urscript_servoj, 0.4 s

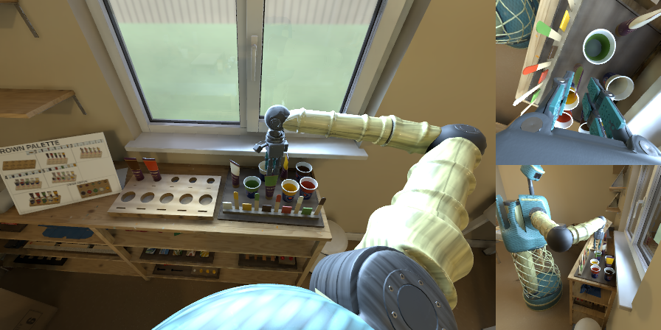R joints 110 88 69 126 90 90 -22, 521 -476 202, 0 0 -100, 87 -50 0, 28. Torso joints 666. Base. Head -37 42. Camera 117 -51 741, 60 -44 -67, -60 -80 0
servoj([1.9266, 1.5425, 1.2095, 2.2036, 1.5777, 1.5646, -0.3898])
rq_move(191)
set_torso([0.666])
set_base([0.000, 0.000, 0.0000])
set_head([-0.6392, 0.7325])

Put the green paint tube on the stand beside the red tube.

servoj([1.9152, 1.5428, 1.1953, 2.2013, 1.5633, 1.5439, -0.3921])
rq_move(219)
set_base([0.000, 0.000, 0.0002])
